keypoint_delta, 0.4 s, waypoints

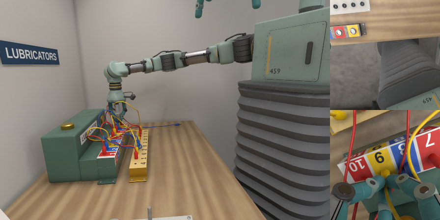R -243 260 916, 0 100 0, -73 0 -69, 2, tips 0 -9 147, 9 5 147, -7 4 148. L 135 -134 491, 0 100 0, -48 0 88, 142, tips 0 82 147, 71 -41 147, -71 -41 147. Base. Camera 384, -1 23 97, 100 3 0

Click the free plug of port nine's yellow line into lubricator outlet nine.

R500501500521499521479499481t500486499i513508498m487508498 L500500501 B500500500
